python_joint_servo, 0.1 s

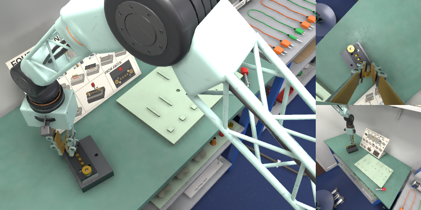R joints -11 49 90 0 41 64, 881 164 102, 0 0 -100, 80 61 0, 21. Torso joints 148. Camera 294 377 1041, 42 -44 -79, -72 -69 0
arm.servo_j([-0.191, 0.861, 1.562, -0.003, 0.716, 1.112])
arm.gripper.move(0.021)
torso.move(0.148)

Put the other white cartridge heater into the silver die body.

arm.servo_j([-0.191, 0.856, 1.561, -0.003, 0.723, 1.112])
arm.gripper.move(0.027)
